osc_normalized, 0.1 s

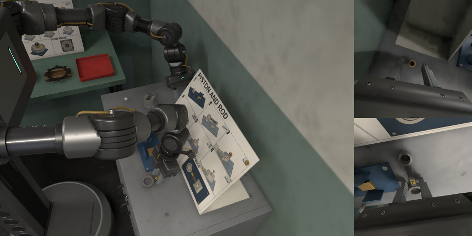R 551 -142 19, -28 -9 -96, 33 -94 0, 30. L 681 199 58, 18 -45 -87, -93 -36 0, 46. Camera 537 -639 898, 9 66 -75, 99 -9 4

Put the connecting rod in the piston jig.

[0.003, -0.003, -0.010, 0.000, 0.000, 0.000, 0.45, 0.000, 0.000, 0.000, 0.000, 0.000, 0.000, 0.16]
